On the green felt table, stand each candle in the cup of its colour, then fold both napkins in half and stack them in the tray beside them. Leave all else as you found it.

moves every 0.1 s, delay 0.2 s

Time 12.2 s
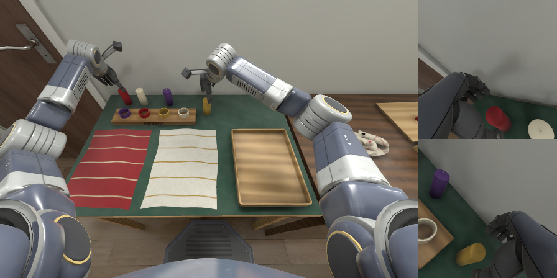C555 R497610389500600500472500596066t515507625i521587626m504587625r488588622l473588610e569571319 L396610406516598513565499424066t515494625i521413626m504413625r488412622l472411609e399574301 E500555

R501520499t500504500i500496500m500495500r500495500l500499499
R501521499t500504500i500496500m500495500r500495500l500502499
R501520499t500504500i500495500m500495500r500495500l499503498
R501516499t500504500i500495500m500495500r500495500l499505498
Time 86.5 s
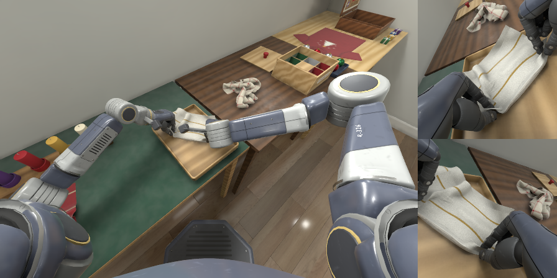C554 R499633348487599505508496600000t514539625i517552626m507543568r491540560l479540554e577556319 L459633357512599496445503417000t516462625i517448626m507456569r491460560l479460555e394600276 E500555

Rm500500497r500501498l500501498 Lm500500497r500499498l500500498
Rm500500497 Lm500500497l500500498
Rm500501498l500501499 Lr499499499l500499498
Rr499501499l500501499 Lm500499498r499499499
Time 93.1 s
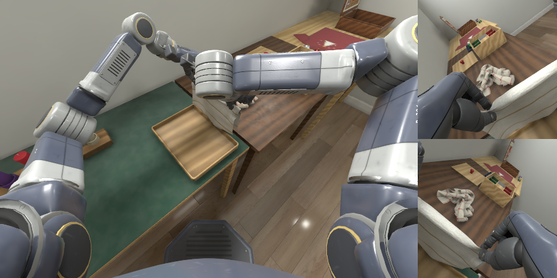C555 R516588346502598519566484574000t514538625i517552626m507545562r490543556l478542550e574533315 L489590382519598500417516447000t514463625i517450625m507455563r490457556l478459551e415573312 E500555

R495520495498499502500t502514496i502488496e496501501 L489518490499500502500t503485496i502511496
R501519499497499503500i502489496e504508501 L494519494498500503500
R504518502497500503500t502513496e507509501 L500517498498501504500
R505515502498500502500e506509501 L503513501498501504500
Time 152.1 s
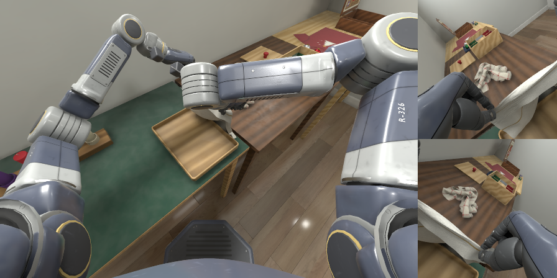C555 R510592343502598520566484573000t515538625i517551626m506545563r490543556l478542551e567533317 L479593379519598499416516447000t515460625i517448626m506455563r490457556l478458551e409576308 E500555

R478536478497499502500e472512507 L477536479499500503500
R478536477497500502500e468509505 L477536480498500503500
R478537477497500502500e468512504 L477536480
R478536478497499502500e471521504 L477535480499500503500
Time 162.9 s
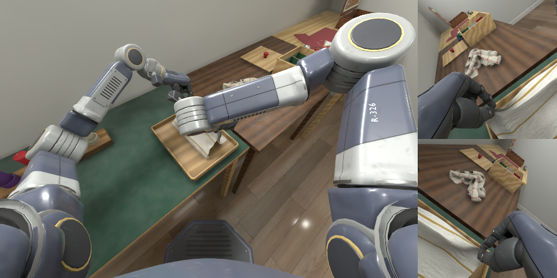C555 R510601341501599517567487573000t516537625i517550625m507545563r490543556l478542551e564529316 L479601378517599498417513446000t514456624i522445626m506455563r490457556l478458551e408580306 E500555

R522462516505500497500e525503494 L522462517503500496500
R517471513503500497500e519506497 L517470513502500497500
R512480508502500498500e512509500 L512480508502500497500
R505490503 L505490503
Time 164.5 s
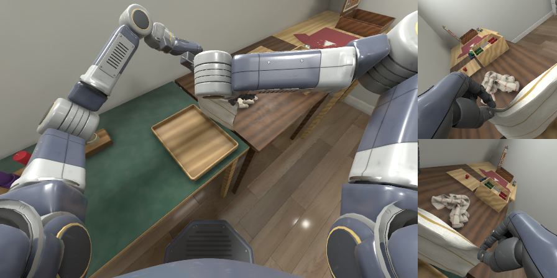C555 R521583350507597524566478572000t516537625i517550625m507545563r490543556l478542551e576530313 L489583386524597503418522448000t514456624i522445626m506455563r490457556l478458551e416570314 E500555

hold
hold
hold
hold
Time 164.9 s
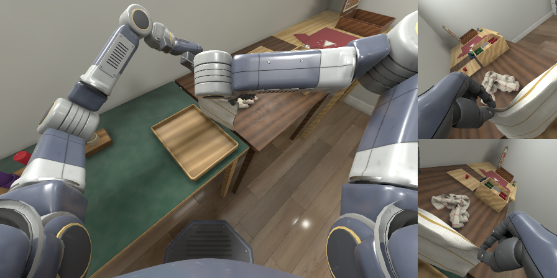C555 R521583350507597524566478572000t516537625i517550625m507545563r490543556l478542551e576530313 L489583386524597503418522448000t514456624i522445626m506455563r490457556l478458551e416570314 E500555

hold
hold
hold
hold
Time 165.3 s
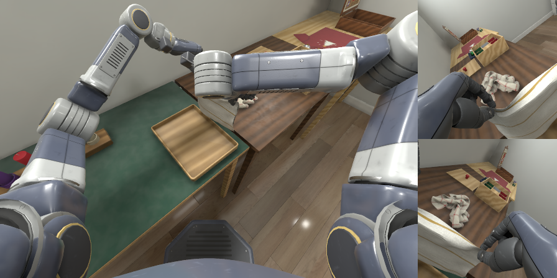C555 R521583350507597524566478572000t516537625i517550625m507545563r490543556l478542551e576530313 L489583386524597503418522448000t514456624i522445626m506455563r490457556l478458551e416570314 E500555

hold
hold
hold
hold
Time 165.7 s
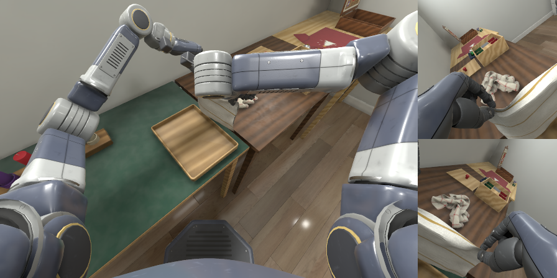C555 R521583350507597524566478572000t516537625i517550625m507545563r490543556l478542551e576530313 L489583386524597503418522448000t514456624i522445626m506455563r490457556l478458551e416570314 E500555

R496506495499500500500 L496506495500500501500
R491514491499500501500 L491514491
R486522486498500502500e487509507 L486522487499500502500
R482528483497499502500e481503506 L482527485498501503500
R481530482497499502500e479505507 L481529483498501503500
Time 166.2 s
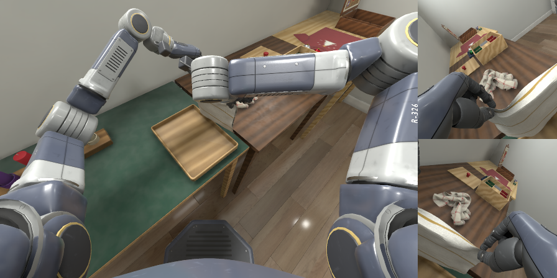C555 R517588346505597522566480572000t516537625i517550625m507545563r490543556l478542551e572532315 L486589383522597502417520447000t514456624i522445626m506455563r490457556l478458551e413574311 E500555

R481530482498500502500e477508508 L480530482498500503500
R481531482497500502500e477507507 L481531483498500503500
R481531482497500503500e477510506 L481530483498501503500
R481530482497500503500 L481530483498501504500
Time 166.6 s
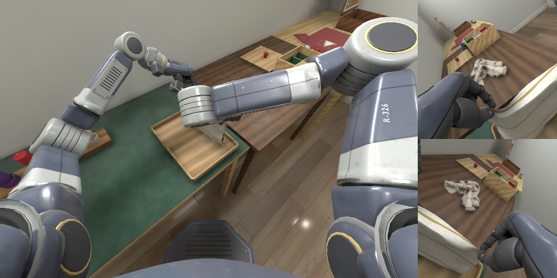C555 R508602339502598518566485574000t516537625i517550625m507545563r490543556l478542551e562535318 L477602376518598499416515447000t514456624i522445626m506455563r490457556l478458551e406583304 E500555

R481530483497499502500 L481530483498501504500e489514483
R482530483497499502500 L481530483498500503500e489513482
R482530482497500503500 L481530483498500503500
R482527483498500503500 L482527483498501503500
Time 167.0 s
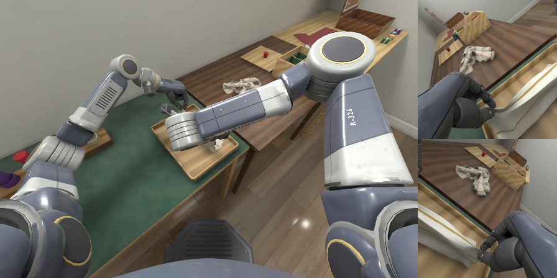C555 R501614332499599514566490575000t516537625i517550625m507545563r490543556l478542551e552543321 L469614369514599496415510448000t514456624i522445626m506455563r490457556l478458551e401590295 E500555

R483524484498499502500 L483523484
R484519485e479514499 L483519485499500502500
R485515485e479512498 L485515486
R487512487e483511498 L487511488
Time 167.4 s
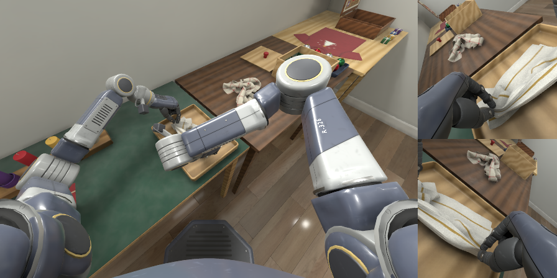C555 R491627324496599511566494575000t516537625i517550625m507545563r490543556l478542551e543552322 L460627362510599494415505448000t514456624i522445626m506455563r490457556l478458551e398596287 E500555

R490509490e487509498 L490508490
R495505494e493503499 L495504494
L499501498
hold
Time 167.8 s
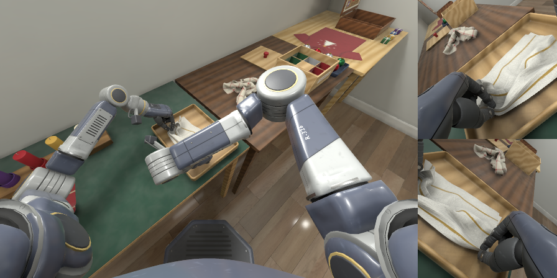C555 R487631320496599511565494575000t516537625i517550625m507545563r490543556l478542551e537555321 L455631358510599494415505448000t514456624i522445626m506455563r490457556l478458551e397599281 E500555

hold
hold
hold
hold
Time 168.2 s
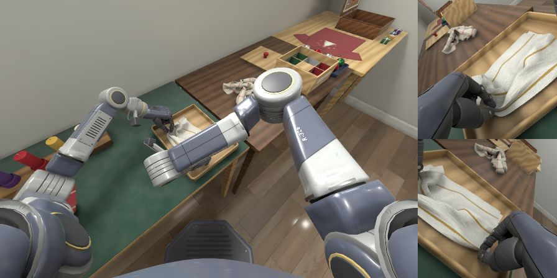C555 R487632320496599511565495575000t516537625i517550625m507545563r490543556l478542551e537555321 L455631358510599494415505448000t514456624i522445626m506455563r490457556l478458551e396599281 E500555

L501499500
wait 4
R504492502 L503492501501500500500
R507484504501501500500 L507483504501500499500
R511475507502501499500 L511474507501500498500
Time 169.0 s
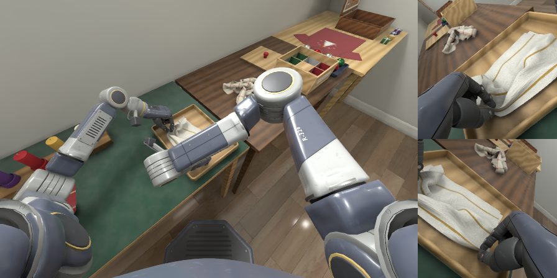C555 R487630321496599511565495575000t516537625i517550625m507545563r490543556l478542551e538555321 L456630358510599494415505448000t514456624i522445626m506455563r490457556l478458551e397599282 E500555

R514467510502500498500e514470499 L513467509501500498500e500484517
R515464511e515460497 L515464511502500498500e501481519
R516464511502500498500e517465496 L515464511502499498500e504482520
R517465511502501498500e519474495 L516464511501499498500e505482519
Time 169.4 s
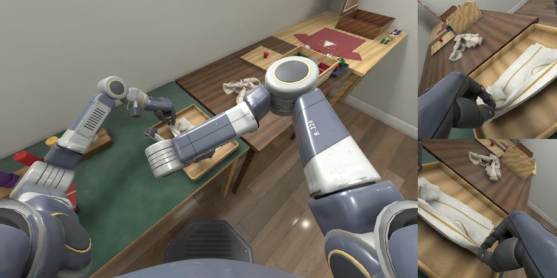C555 R492619324497599513566492575000t516537625i517550625m507545563r490543556l478542551e544543321 L460619362512599496415508448000t514456624i522445626m506455563r490457556l478458551e397592289 E500555

R517465511502501498500e521477495 L517465512501500497500e507481520
R518465513503500498500e522479494 L517465513502500497500
R518466513503500498500e521479492 L517466513502500497500
R519468513502500498500e523485493 L518468514502499497500
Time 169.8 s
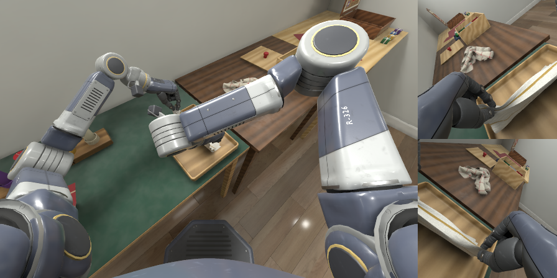C555 R499603330500599516566488574000t516537625i517550625m507545563r490543556l478542551e553532318 L467603368516599498416512448000t514456624i522445626m506455563r490457556l478458551e399584297 E500555

R520470514502501497500e524494496 L520469515502499497500
R521474516503501497500e524501498 L521474516502500497500
R523479518503500498500e525501496 L522479517502500497500
R524485518503500498500e525502496 L523485518502499497500
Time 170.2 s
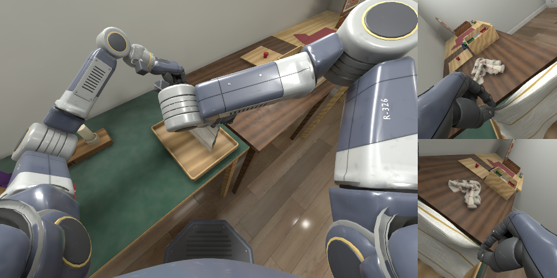C555 R508588338504598520566482573000t516537625i517550625m507545563r490543556l478542551e563528316 L476588376521598500417518448000t514456624i522445626m506455563r490457556l478458551e405576305 E500555

R524490518503501498500e523501495 L524489518502499497500
R524495518503501498500e522505496 L524493518503500498500
R523497518503500498500 L522497518502500498500
R519498515502500498500 L519498515502500498500
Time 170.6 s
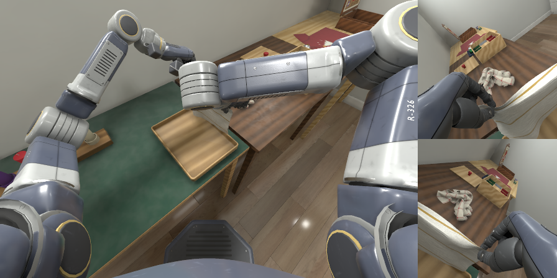C555 R519584347507597524566477572000t516537625i517550625m507545563r490543556l478542551e573529314 L487583384525597503418523448000t514456624i522445626m506455563r490457556l478458551e413571312 E500555

R515498510 L515499511502500498500
R508498505501500499500 L507499505
hold
R499500499501500500500
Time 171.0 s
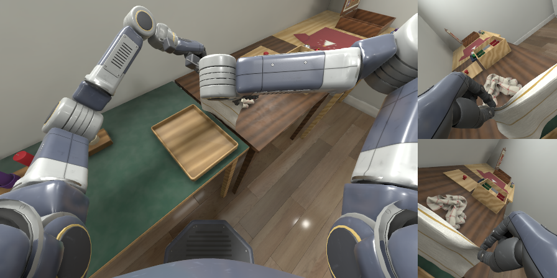C555 R525583352509596525566475571000t516537625i517550625m507545563r490543556l478542551e579529312 L493583390527596505418526448000t514456624i522445626m506455563r490457556l478458551e419570315 E500555

L500499499
hold
hold
R501499498
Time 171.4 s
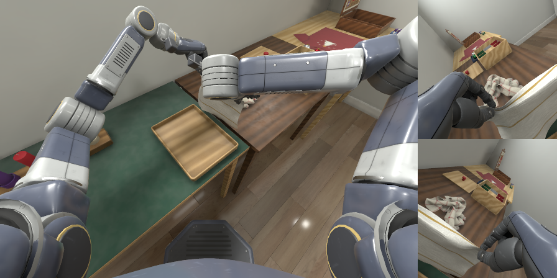C555 R525583352509596526565474571000t516537625i517550625m507545563r490543556l478542551e579529312 L493583390527596505419526448000t514456624i522445626m506455563r490457556l478458551e420570315 E500555

hold
hold
hold
hold
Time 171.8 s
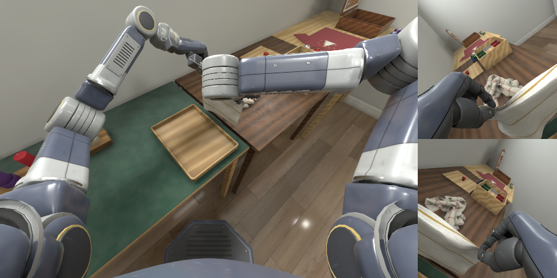C555 R525583352509596526565474571000t516537625i517550625m507545563r490543556l478542551e579529312 L493583390527596505419526448000t514456624i522445626m506455563r490457556l478458551e420570315 E500555

hold
hold
hold
hold
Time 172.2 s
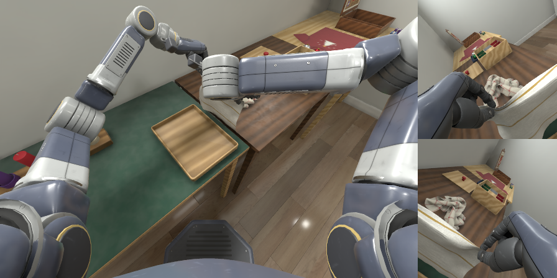C555 R525583352509596526565474571000t516537625i517550625m507545563r490543556l478542551e579529312 L493583390527596505419526448000t514456624i522445626m506455563r490457556l478458551e420570315 E500555

hold
hold
hold
hold
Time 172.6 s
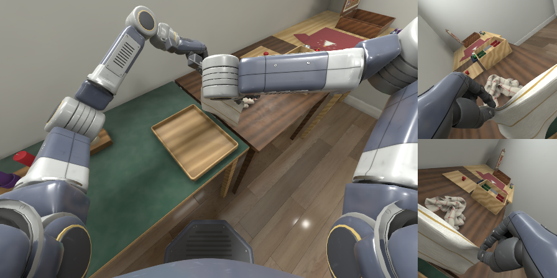C555 R525583352509596526565474571000t516537625i517550625m507545563r490543556l478542551e579529312 L493583390527596505419526448000t514456624i522445626m506455563r490457556l478458551e420570315 E500555

hold
hold
hold
hold
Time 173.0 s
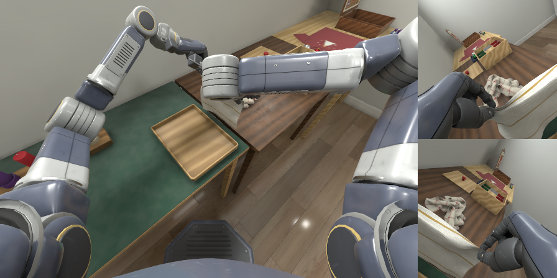C555 R525583352509596526565474571000t516537625i517550625m507545563r490543556l478542551e579529312 L493583390527596505419526448000t514456624i522445626m506455563r490457556l478458551e420570315 E500555

hold
hold
hold
hold
